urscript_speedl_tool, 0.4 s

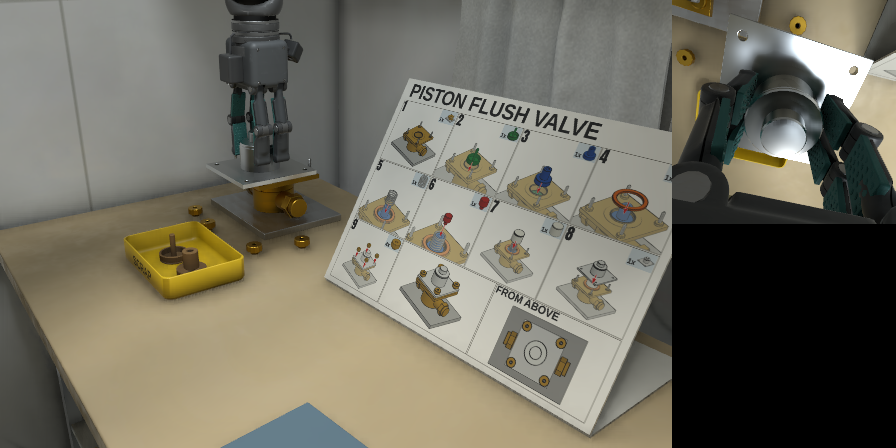R -108 264 930, -1 100 -1, 57 0 -82, 53. Camera 437, 0 38 92, 100 0 0

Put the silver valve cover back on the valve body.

speedl(in_tool([0.126, -0.189, 0.001, 0.00, 0.00, 0.00]), a=5)
rq_move(154)
